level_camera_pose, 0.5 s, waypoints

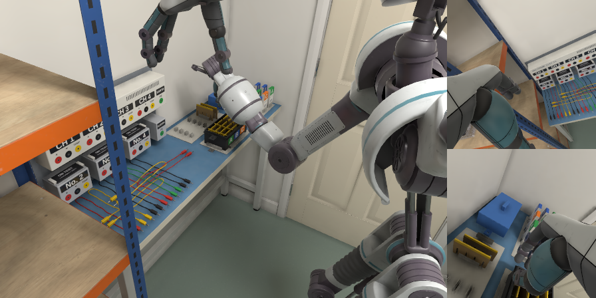R 22 710 1370, -4 100 6, 52 -3 85, 13, tips 21 41 152, 31 75 155, 6 73 154. L -54 235 618, 0 100 0, 96 0 -28, 119, tips 21 14 152, 30 -130 154, 6 -130 154. Base. Camera 1651, 2 58 81, 100 -4 0
R505677593496600506552497585013t500500500i500500500m500500500 L486559404500600500596500472119t500500500i500500500m500500500 B500500500

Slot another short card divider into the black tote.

R491684617494600504552500586013t501501501i499499499m500501500 L487559404
